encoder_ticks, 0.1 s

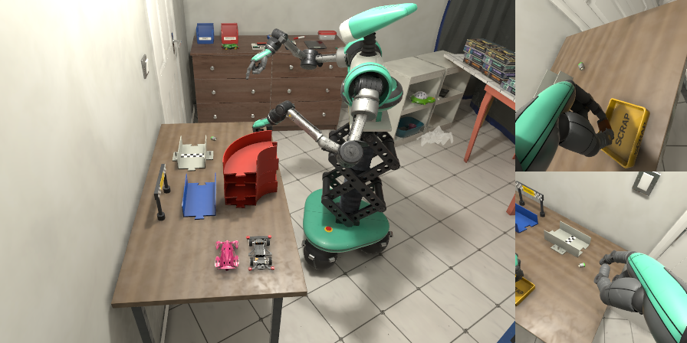R joints 76 24 -48 99 61 -81 43, 532 33 1114, -7 34 -94, 92 39 8, 0, tips 33 78 95, 29 109 121, 5 41 64, -10 37 59, -22 37 55. L joints 12 47 -3 121 48 -77 -1, 473 277 909, 4 9 -100, -90 43 0, 9, tips 17 -30 124, 15 -63 125, 7 -45 62, -11 -43 55, -22 -41 51. Torso joints 260. Base. Camera 267 1664 1763, 13 -79 -59, -98 -17 2
2913,2319,1503,3177,2745,1125,2540,0,33,78,95,29,109,121,5,41,64,-10,37,59,-22,37,55,2190,2586,2016,3427,2599,1170,2036,9,17,-30,124,15,-63,125,7,-45,62,-11,-43,55,-22,-41,51,260,0,0,2048

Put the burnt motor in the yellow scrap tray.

2912,2319,1503,3176,2744,1126,2540,0,32,78,95,29,109,121,5,41,64,-10,37,59,-22,37,55,2168,2565,2012,3405,2581,1197,2015,0,17,-46,119,17,-48,120,7,-45,62,-11,-44,55,-21,-40,52,261,0,0,2048
